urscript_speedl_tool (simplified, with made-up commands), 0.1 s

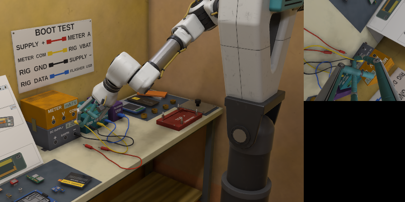R -233 538 1179, -52 80 31, -68 -60 42, 32, tips 0 53 154, 6 0 199, -6 3 199. Base. Camera 646, 0 36 93, 100 -1 0

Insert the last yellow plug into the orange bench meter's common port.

speedl(in_tool([-0.084, 0.035, 0.023, -0.04, -0.24, 0.25]), a=5)
rq_move(193)
set_thumb([0.000, 0.000, 0.000])
set_index([0.000, 0.000, 0.000])
set_middle([0.000, 0.000, 0.000])
set_base([0.000, 0.000, 0.00])
